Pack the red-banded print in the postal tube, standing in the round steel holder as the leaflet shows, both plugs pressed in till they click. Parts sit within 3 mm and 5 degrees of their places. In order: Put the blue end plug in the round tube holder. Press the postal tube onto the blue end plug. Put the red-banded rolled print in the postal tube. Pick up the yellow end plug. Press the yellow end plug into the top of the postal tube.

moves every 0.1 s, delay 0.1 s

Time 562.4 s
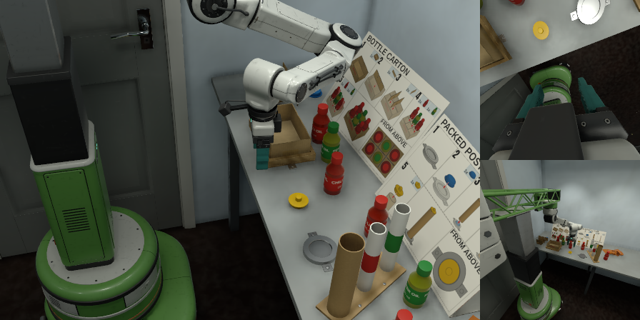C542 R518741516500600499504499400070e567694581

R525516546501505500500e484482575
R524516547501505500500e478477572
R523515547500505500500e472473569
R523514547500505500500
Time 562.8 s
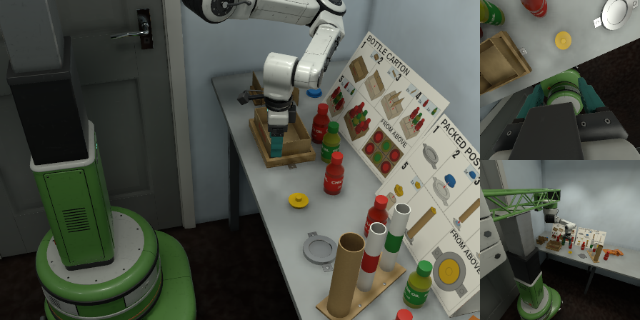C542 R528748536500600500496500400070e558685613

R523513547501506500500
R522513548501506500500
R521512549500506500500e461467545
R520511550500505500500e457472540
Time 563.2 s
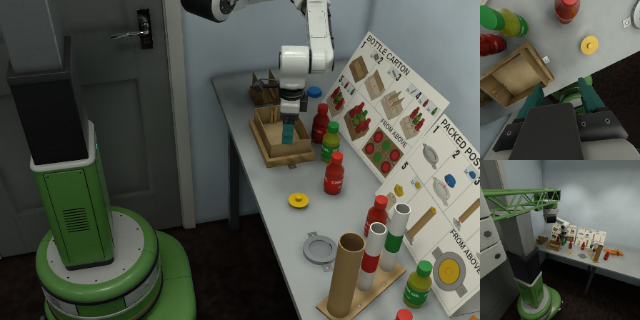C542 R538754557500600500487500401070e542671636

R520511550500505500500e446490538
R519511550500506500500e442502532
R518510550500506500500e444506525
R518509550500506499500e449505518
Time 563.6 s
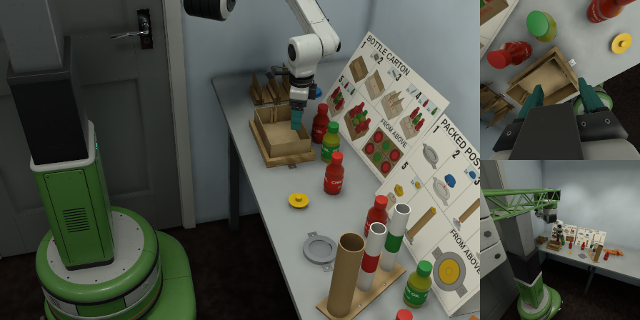C542 R547759579500600500479500402070e518670650

R517508551500506499500e453504514
R516507552501506500500e461502510
R515507552501506500500e464508506
R515507552500506500500
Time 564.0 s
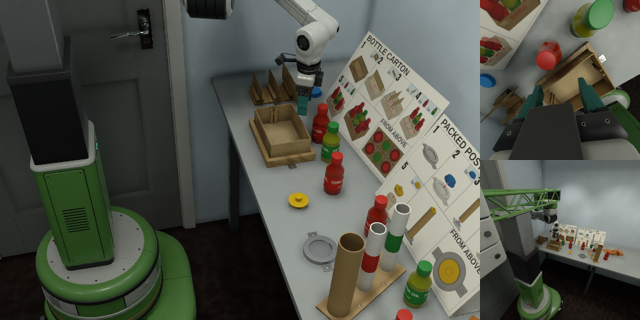C542 R554762601500600500471500404070e500672655

R514506552500505500500
R515506552501505499500
R514506552501505499500e483509500
R514506553500505500500e486512499
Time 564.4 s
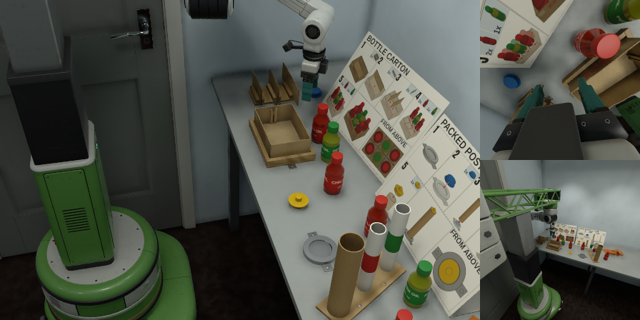C542 R560765624500600500463500407070e492672656

R514507552500505500500
R514510552501505499500
R513514549500504499500
R513522545500504500500
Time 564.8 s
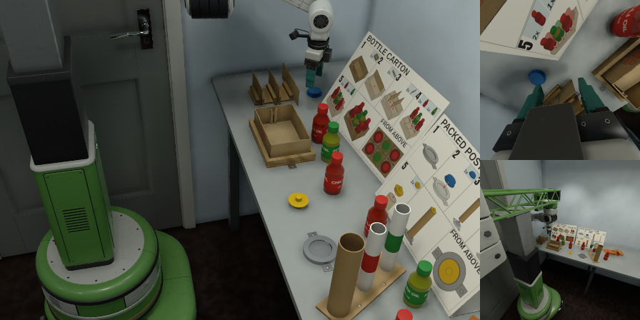C542 R565768644500600500458500409070e491675655

R511528538501504500500
R507530525501503500500e514516494
R504526512501502499500
R502515503
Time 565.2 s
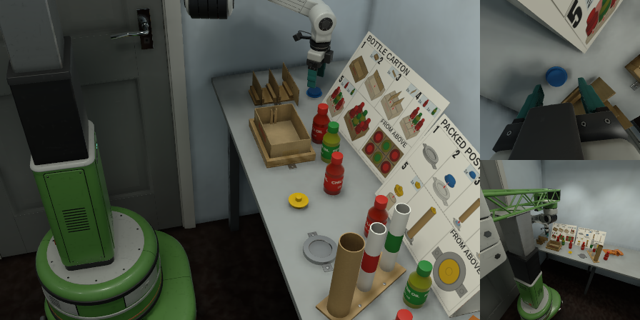C542 R570781658500600499453499412070e497684652

hold
hold
R500510503
R500520505
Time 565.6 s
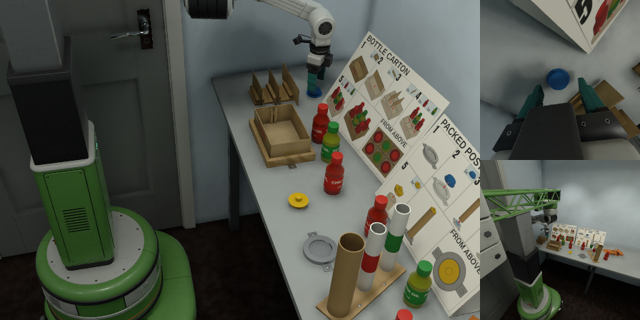C542 R570784659500600500453500412070e497686652

R500521503
R500515501500500500460
R500509500500500500460
R500504500500500500460
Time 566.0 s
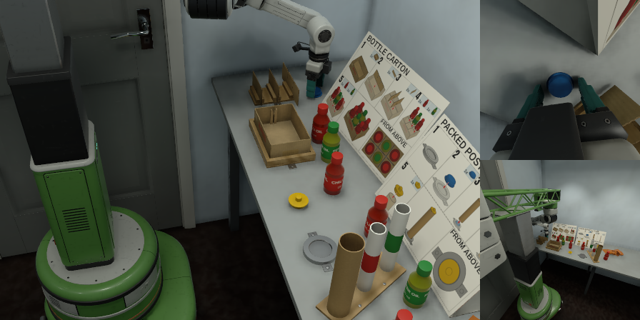C542 R570791660500600500453500412070e499691649

hold
hold
hold
hold
R500499500500500500460
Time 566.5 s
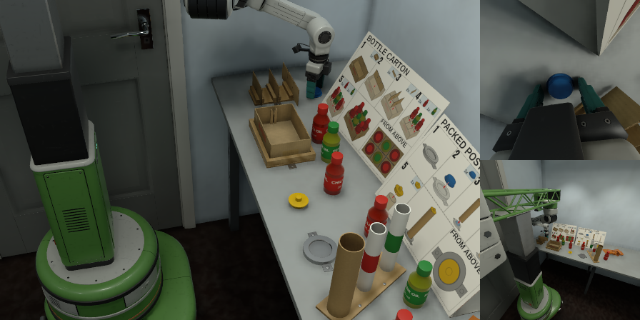C542 R570792660500600500453500412067e499691649

R500499500500500500460
R500500500500500500460
R500500500500500500490
R500500499500500500490
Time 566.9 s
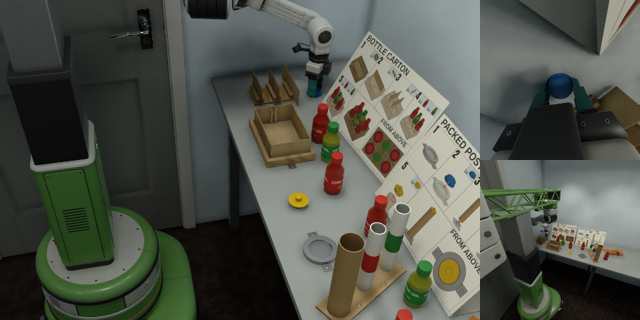C542 R570792660500600500453500412047e499691649

R500500500500500500490
R500490500
R500474499
R498459496500499500500e490473511
R495451490500497500500e488465513
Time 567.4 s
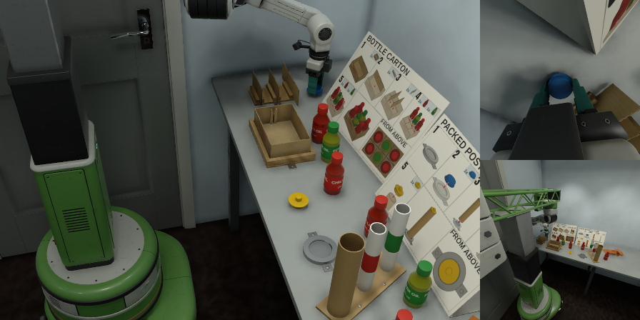C542 R570787659500600500453500412047e498688651

R491453479500496501500
R487462466500495501500
R484472457499495500500
R481482452499495500500
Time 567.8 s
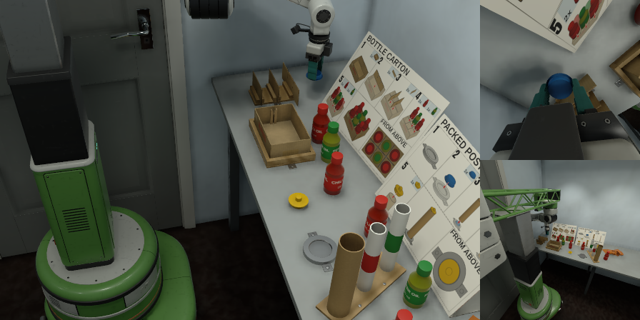C542 R566768651500600501458501409047e491674655

R480491449499495500500e490492502
R479497448500494501500
R479499448500494501500
R479499447499494500500
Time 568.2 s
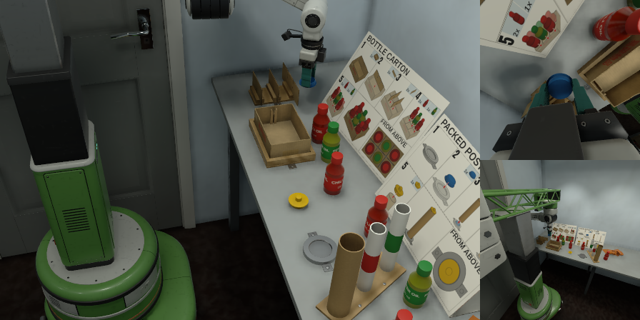C542 R556762627500600501466501406047e486672656

R480500447499494500500
R481500448500494501500
R483501447500494501500
R485502446499494500500e521520493
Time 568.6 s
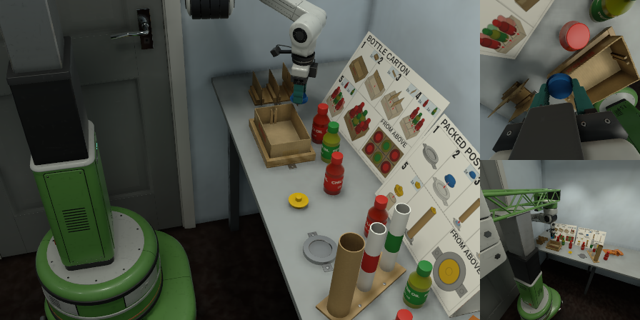C542 R548762604500600501475500403047e490678655

R487502445499494500500e526525490
R489503445500494500500
R491504445500494500500
R493505445500493500500
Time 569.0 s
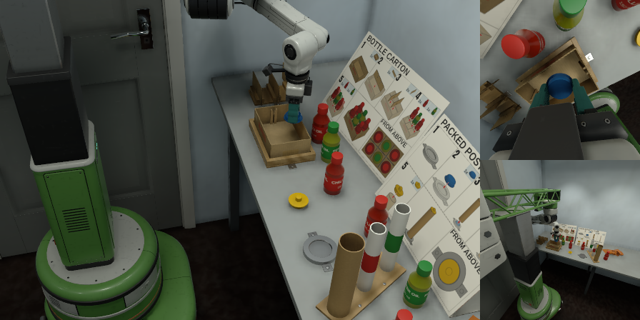C542 R542764580500600500484500401047e502691649

R496505445500493500500
R498506445500494500500
R500507445500494500500
R503508445500494500500
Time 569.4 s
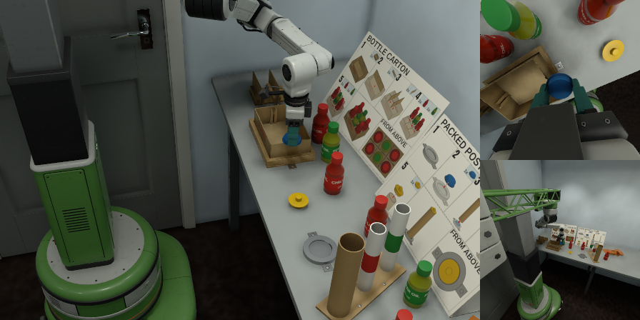C542 R541766559500600500493500400047e514705638

R505509445500494500500
R507509445499494500500e526530449
R508510446499494500500e524523449
R510511447500494499500e530512451
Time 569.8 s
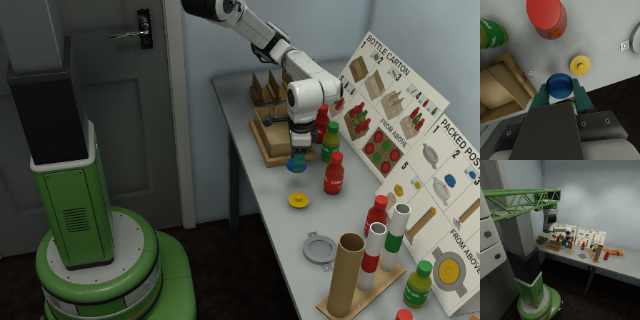C542 R543770532499600500503500400047e530722611

R511511447500495499500e528509450
R512510446499495499500e519511449
R512510446499495499500e513511449
R512511447499495499500e512508449
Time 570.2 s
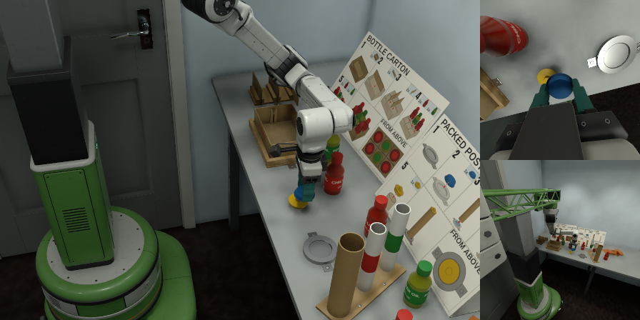C542 R547775512499600501511501401047e538726594

R512512447499495499500e511504450
R512512447499496499500e510500450
R511515455499497499500e508498458
R509518469499498499500e503499472
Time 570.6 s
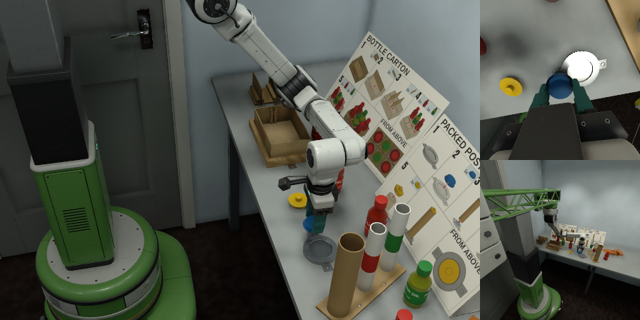C542 R552781486499600501518501402047e543728567

R507514483e500500486
R504506493e500500496
R502501499499499500500e500500501
hold
